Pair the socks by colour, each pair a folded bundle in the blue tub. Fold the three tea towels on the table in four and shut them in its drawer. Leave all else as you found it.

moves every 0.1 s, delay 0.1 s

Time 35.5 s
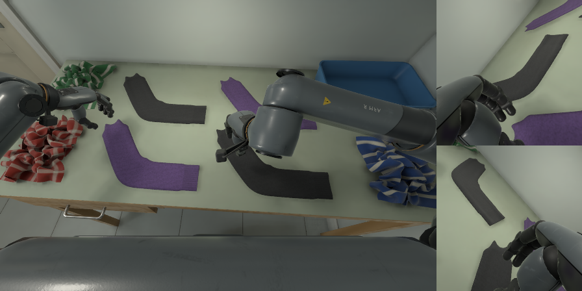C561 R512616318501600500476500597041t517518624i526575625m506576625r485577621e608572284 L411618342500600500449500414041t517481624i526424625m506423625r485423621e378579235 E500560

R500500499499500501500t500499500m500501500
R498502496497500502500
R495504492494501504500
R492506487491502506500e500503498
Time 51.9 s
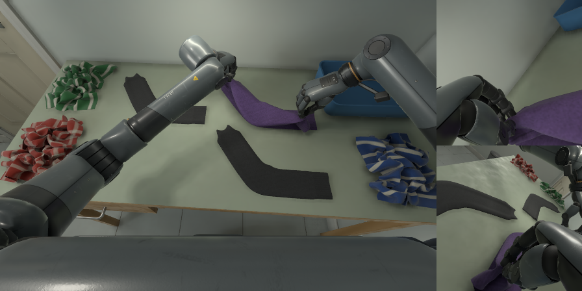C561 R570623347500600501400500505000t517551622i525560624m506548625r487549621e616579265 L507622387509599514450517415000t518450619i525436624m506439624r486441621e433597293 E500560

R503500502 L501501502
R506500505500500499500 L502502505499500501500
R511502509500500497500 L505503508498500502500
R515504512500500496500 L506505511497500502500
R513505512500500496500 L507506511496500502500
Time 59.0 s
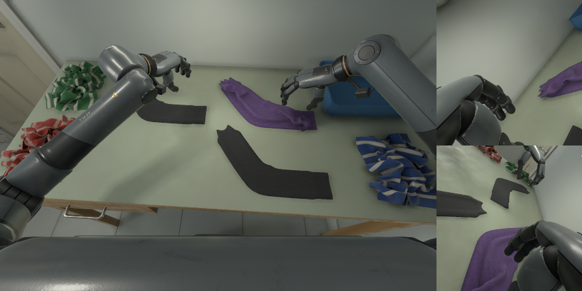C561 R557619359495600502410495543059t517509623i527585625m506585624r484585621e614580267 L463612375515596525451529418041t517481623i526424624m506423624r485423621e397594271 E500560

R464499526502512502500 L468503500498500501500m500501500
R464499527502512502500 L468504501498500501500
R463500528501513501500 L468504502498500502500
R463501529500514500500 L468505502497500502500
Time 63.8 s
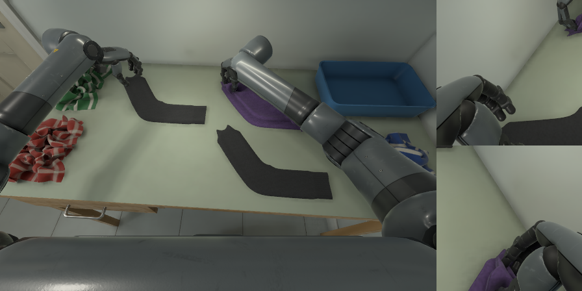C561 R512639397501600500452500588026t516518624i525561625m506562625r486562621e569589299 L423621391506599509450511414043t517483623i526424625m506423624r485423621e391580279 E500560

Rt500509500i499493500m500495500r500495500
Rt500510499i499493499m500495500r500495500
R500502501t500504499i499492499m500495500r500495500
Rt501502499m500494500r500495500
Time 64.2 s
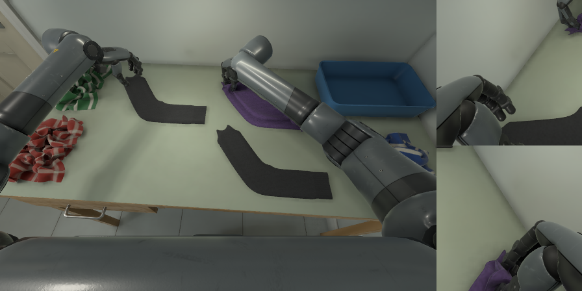C561 R512638397501600500452500588013t516525624i524553625m506556625r487556621e569589299 L423621391506599509450511414043t517483623i526424625m506423624r485423621e391580280 E500560

Rm500494499r500495500
Rm500494500r501494500
Rt501508499i500498499m500499499
Rt502520496i499493497m500497498
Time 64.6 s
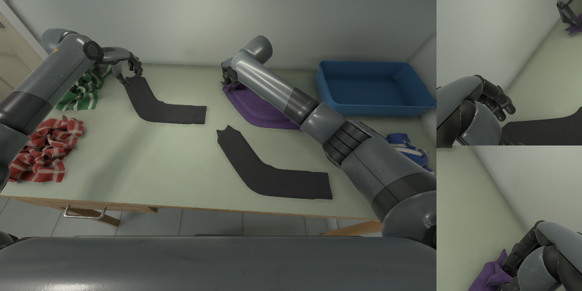C561 R512639397501600500452500588008t516524624i524548624m506550625r487550621e569589299 L423621391506599509450510414043t517483623i526424625m506423624r485423621e391580279 E500560

Rt503530491i499487494m500494496
Rt503529489i499486493m500493496
Rt503528489i499485493m500492496
Rm500492496
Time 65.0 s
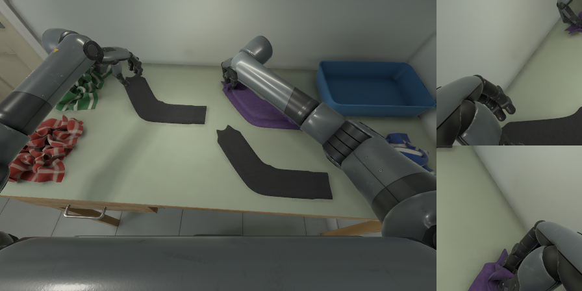C561 R512639397501600500452500588000t516532623i523547624m506550624r487548621e569589299 L423621391506599509450510414043t517483623i526424625m506423624r485423621e391580279 E500560

R500502500m500491496
Rt504529489i499485492m500490496
hold
hold
hold
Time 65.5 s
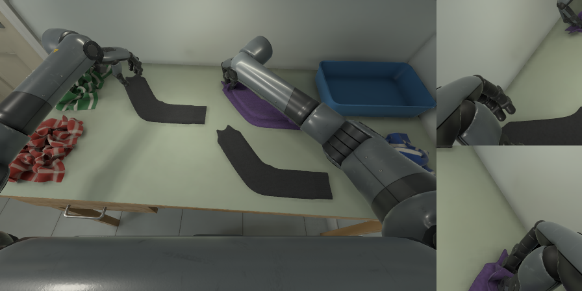C561 R512639397501600500452500588000t516532623i523547624m506549625r487548621e569589299 L423621391506599509450511414043t517483623i526424625m506423624r485423621e391580279 E500560

R501498500500499500500
R503494498500498500500
R507485495500497501500
R509478493500495501500
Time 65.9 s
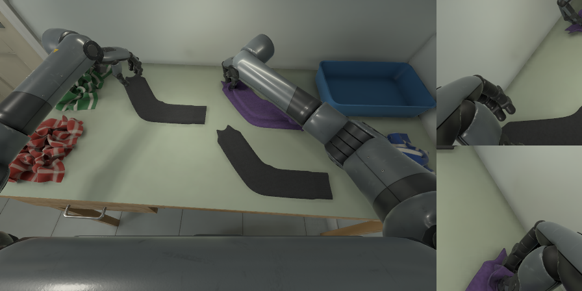C561 R514636395500600500450500587000t516532623i524548624m506549625r487548621e572588298 L423621391506599509450510414043t517483623i526424625m506423624r485423621e391580279 E500560

R512476492500494500500
R513478491500494500500
R514482490500494500500
R515485490500494501500
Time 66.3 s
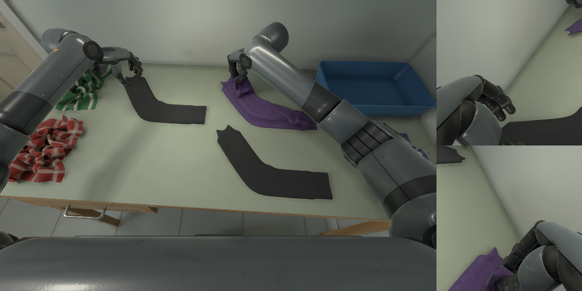C561 R519626392500600501442499582000t516532623i524548624m506549625r487548621e580587296 L423621391506599509450510414043t517483623i526424625m506423624r485423621e391580279 E500560

R516486489501492502500
R518487489503491503500
R519489488503491504500
R520489487503491504500
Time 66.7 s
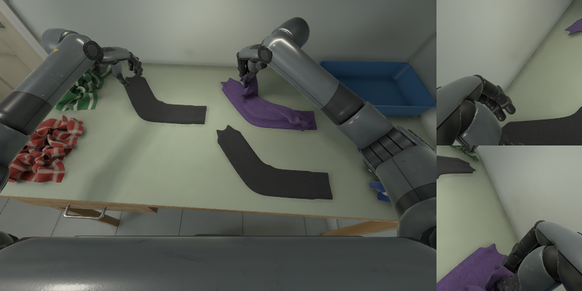C561 R526621387496600505433494574000t516533623i524548624m506549625r487548621e589586291 L423621391506599509450510414043t517483623i526424625m506423624r485423621e391580279 E500560

R522490487503490503500
R523492486503490503500
R524494486503491504500
R524496486503491504500
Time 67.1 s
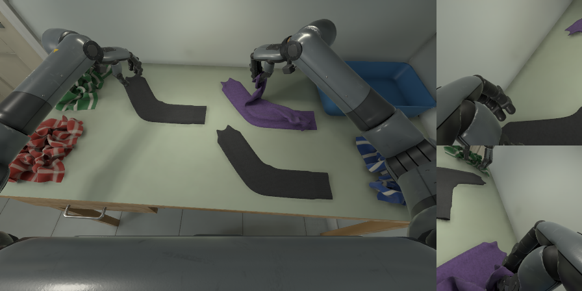C561 R537617380489599510423485562000t516533623i524548624m506549625r487548621e599586284 L423621391506599509450510414043t517483623i526424625m506423624r485423621e391580279 E500560

R519498489502493503500
R512499493501496502500
R505499497
hold
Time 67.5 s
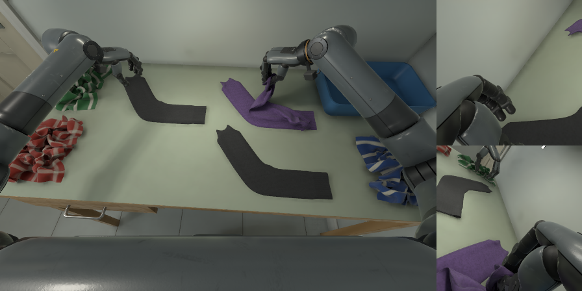C561 R542616377486598511420482557000t516533623i524548624m506549625r487548621e603586279 L423621391506599509450510414043t517483623i526424625m506423624r485423621e391580279 E500560

hold
hold
R504500498500498500500
R508501494500496501500
R516502489501493502500
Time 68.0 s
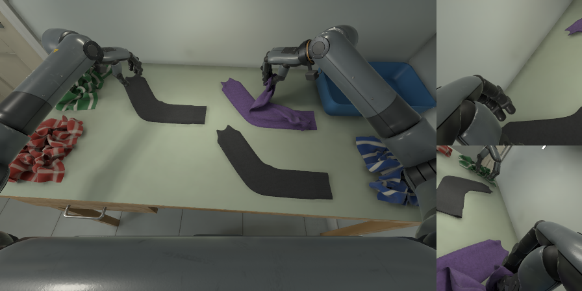C561 R543616377485598511419482556000t516533623i524548624m506549625r487548621e604585279 L423621391506599509450510414043t517483623i526424625m506423624r485423621e391580279 E500560

R521502485501490503500
R524503484501489504500
R523505484502489504500
R522507485502488504500e508498489
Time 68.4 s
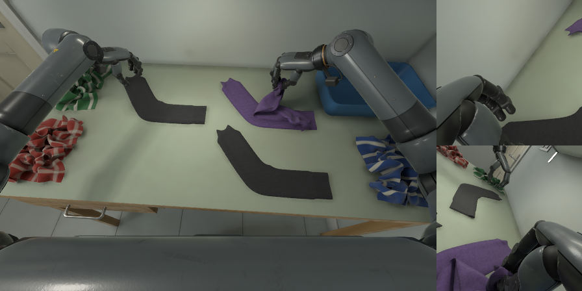C561 R552617370479597510413477543000t516533623i524548624m506549625r487548621e608585273 L423621391506599509450510414043t517483623i526424625m506423624r485423621e391580279 E500560

R521507485501488504500
R520507485501489504500
R519509485501489504500
R518511486501488505500
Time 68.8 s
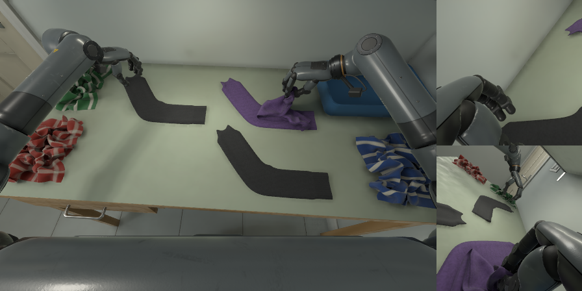C561 R560621364472595509408470527000t516533623i524548624m506549625r487548621e610586269 L423621391506599509450510414043t517483623i526424625m506423624r485423621e391580279 E500560

R517514487500488506500
R516517488500488507500
R515518489501489506500
R511515491501492505500
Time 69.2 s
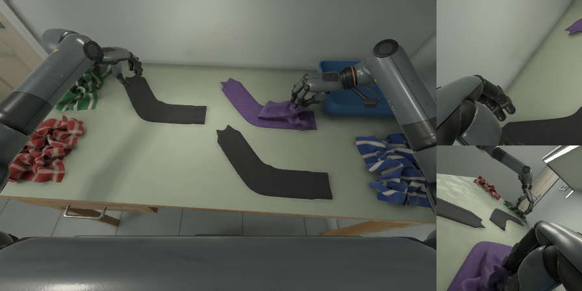C561 R568628357460592504409460508000t517533623i524548624m506549625r487548621e608588269 L423621391506599509450510414043t517483623i526424625m506423624r485423621e391580279 E500560

R506510494500494503500
hold
R500501499
hold
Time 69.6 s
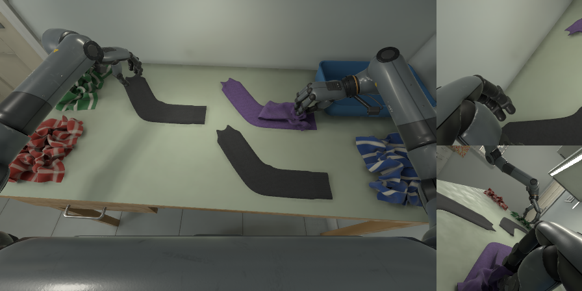C561 R569631355458591502410457504000t517533623i524548624m506549625r487548621e607588271 L423621391506599509450510414043t517483623i526424625m506423624r485423621e391580279 E500560

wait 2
Rt503526489i499484492m500491495
Rt502515495i500496498m500502499r499508501
Rt501496500i502519503m500515501r498522501
Rt500483501i503527501m500525500r497528500
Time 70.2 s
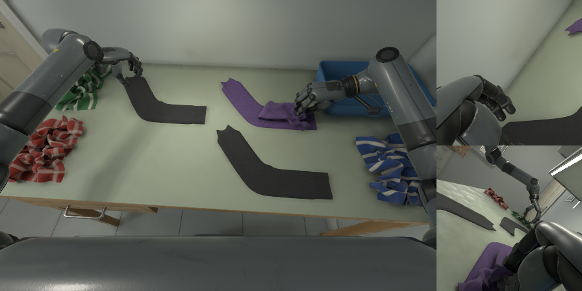C561 R569631355458591502409458504000t516534623i524550624m506551625r487552622e607588271 L423621391506599509450510414043t517483623i526424625m506423624r485423621e391580279 E500560

Rt500478501i503527500m500522500
Rt500484501m500513499
Rt500494500i501507499m500508499r500504499
Rm500505500
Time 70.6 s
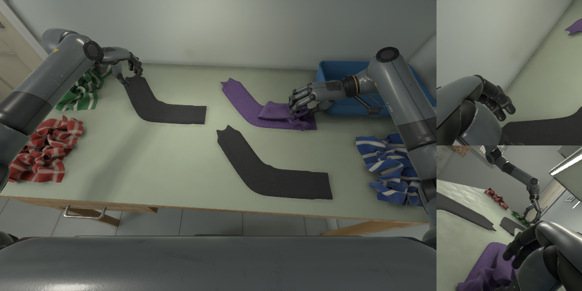C561 R569631355458591502409458504044t517515624i526578625m506574625r485577621e607588271 L423621391506599509450510414043t517483623i526424625m506423624r485423621e391580279 E500560

Rr500501500
Rr500501500
hold
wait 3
R500494500500502499500
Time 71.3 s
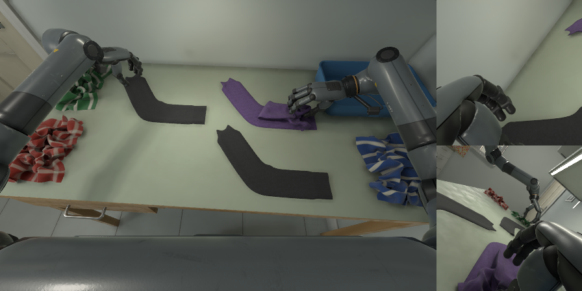C561 R569631355458591502409458504047t517515624i526579625m506579625r485579621e607588271 L423621391506599509450510414043t517483623i526424625m506423624r485423621e391580279 E500560

R500486501500504498500
R500476502500507496500
R498470504499509494500
R497477506498511494500
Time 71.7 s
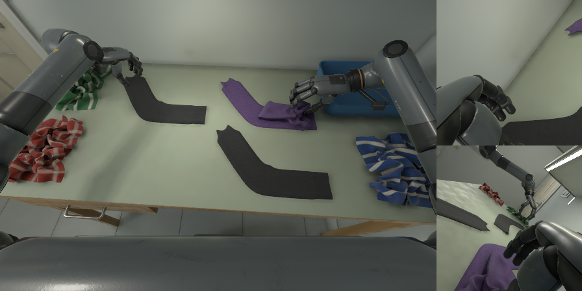C561 R569621357464593505408464513047t517515624i526579625m506579625r485579621e611585267 L423621391506599509450510414043t517483623i526424625m506423624r485423621e391580279 E500560

R494490508498513495500
R488499512498514495500e504495497
R482500515498514495500
R474500518498514496500
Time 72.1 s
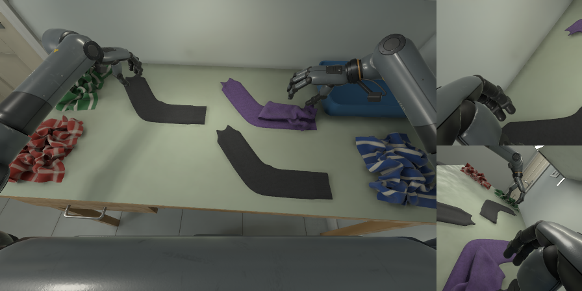C561 R565620362473596508410472533047t517515624i526579625m506579625r485579621e612583266 L423621391506599509450510414043t517483623i526424625m506423624r485423621e391580279 E500560

R468501520497514496500
R463502522497514495500
R460502524498514495500
R458503525498514496500
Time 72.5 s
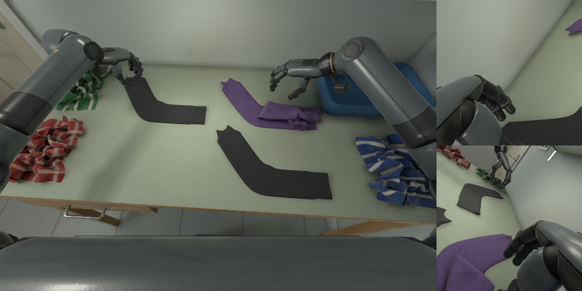C561 R550620371481598508417480552047t517515624i526579625m506579625r485579621e608584274 L423621391506599509450510414043t517483623i526424625m506423624r485423621e391580279 E500560

R457503525498514496500
R458503524498515495500
R459504524498515495500
R462504523498514495500
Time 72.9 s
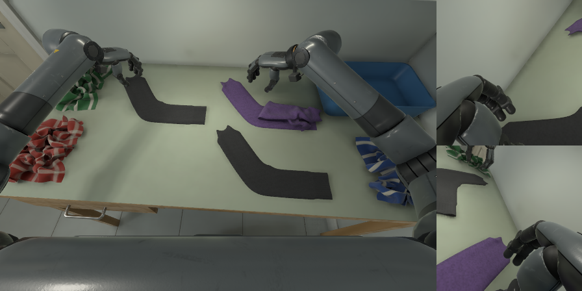C561 R533622382489599507429488570047t517515624i526579625m506579625r485579621e597586285 L423621391505599509450510414043t517483623i526424625m506423624r485423621e391580279 E500560

R466505522498514495500
R471506519498513495500
R476507516498511496500
R480511515498508497500
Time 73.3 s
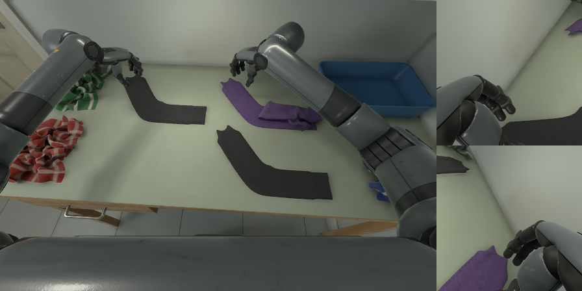C561 R520625391497600504443495582047t517515624i526579625m506579625r485579621e584586295 L423621391506599509450510414043t517483623i526424625m506423624r485423621e391580279 E500560

R483517514499506498500
R485521513499506498500
R487522511498505498500
R491517508499503499500
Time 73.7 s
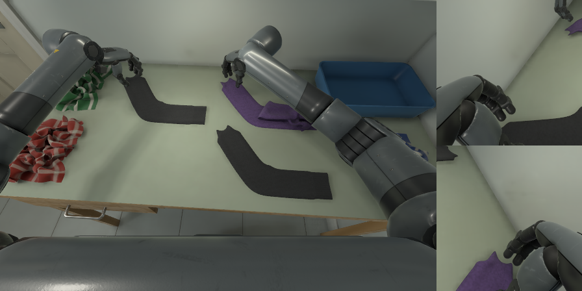C561 R513633396500600501450499587047t517515624i526579625m506579625r485579621e573587299 L423621391506599509450510414043t517483623i526424625m506423624r485423621e391580279 E500560

R495511504500502500500
R498504502500501500500
R500501501
hold
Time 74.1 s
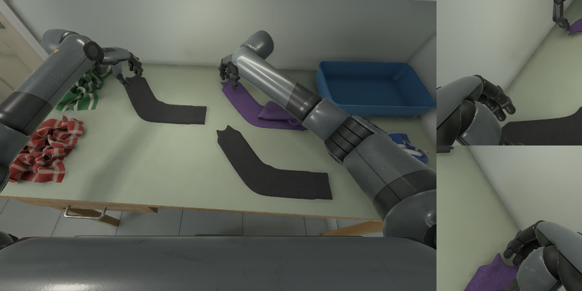C561 R512636398500600500452500588047t517515624i526579625m506579625r485579621e570587300 L423621391506599509450510414043t517483623i526424625m506423624r485423621e391580279 E500560

hold
R501502498
R502504497
R503507496
R503509495
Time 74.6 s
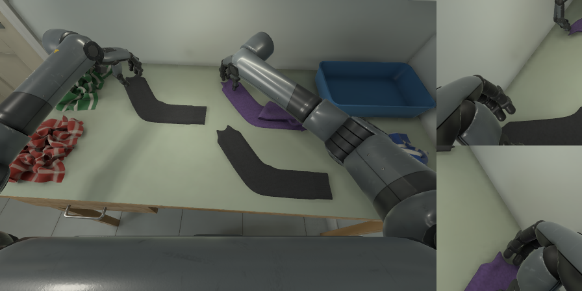C561 R513638397500600500452500588047t517515624i526579625m506579625r485579621e571588299 L423621391506599509450510414043t517483623i526424625m506423624r485423621e391580279 E500560

R503509495
R502506497
Ri500499500
Rm500499500
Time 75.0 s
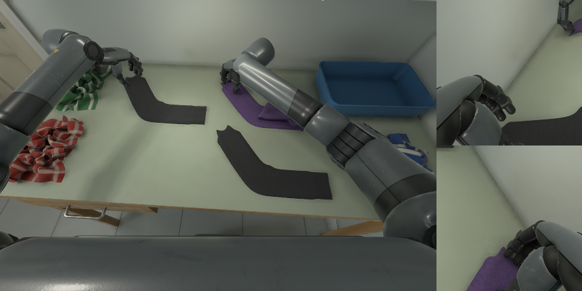C561 R513639396500600500452500588047t517516624i526579625m506579625r485579621e572589298 L423621391506599509450511414043t517483623i526424625m506423624r485423621e391580279 E500560

hold
R501503499
Rt500502500i500498500m500496500r500497500
Rt500505500i500495500m500494500r500495500
L500500500
Ri500495500m500494500r500495500
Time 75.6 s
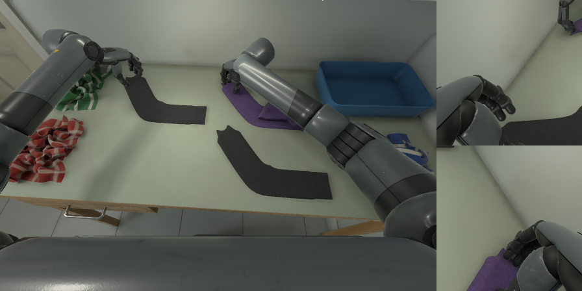C561 R513639395500600500452500588041t516517624i526575625m506575625r485575621e572589298 L423621391506599509450511414043t517483623i526424625m506423624r485423621e391580279 E500560

Rt500505500i500495500m500494500r500495500
Ri500495500m500494500r500495500
Rt500505500i500495500m500494500r500495500
Rt500506500i500495500m500494500r500495500
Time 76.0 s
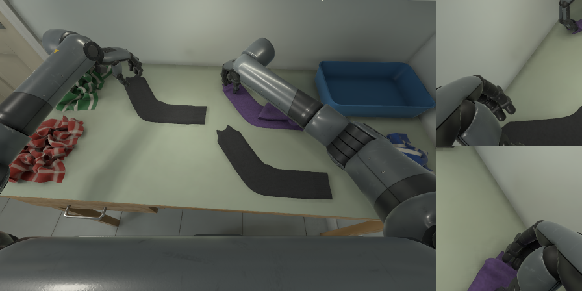C561 R513639395500600500452500588034t516519624i526569625m506570625r485569621e572589298 L423621391506599509450511414043t517483623i526424625m506423624r485423621e391580279 E500560

Ri500495500m500494499r500495500
Rt501507499i500495500m500493499r500495500
Rt501505499i500495500m500494499r500495500
Rt501503499i500495500m500495500r500495500
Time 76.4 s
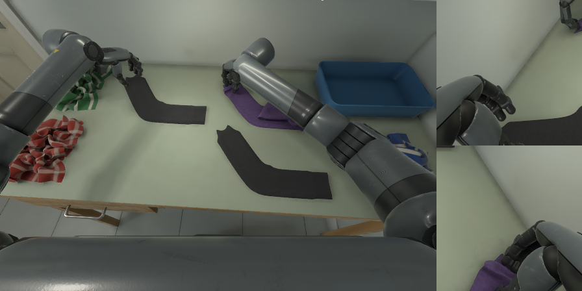C560 R513639395500600500452500588025t516522624i525564625m506563624r486563621e572589298 L423621391506599509450511414043t517483623i526424625m506423624r485423621e391580280 E500560

Ri499494500m500495500r500495500
Ri499494500m500495500r500495500
Ri499493499m500495500r500495500
Ri499492499m500495500r500495500
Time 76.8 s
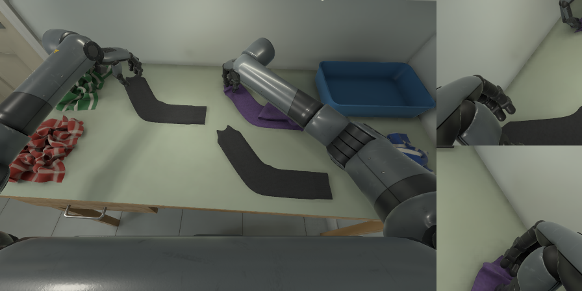C561 R513639395500600501452500588019t517523623i525561626m506557625r487557621e572589298 L423621391506599509450510414043t517483623i526424625m506423624r485423621e391580279 E500560

Ri500496499m500495500r500495500
Ri500498499m500494500r500495500
Rm500494500r500494500
Rt500502500i500498499m500496499
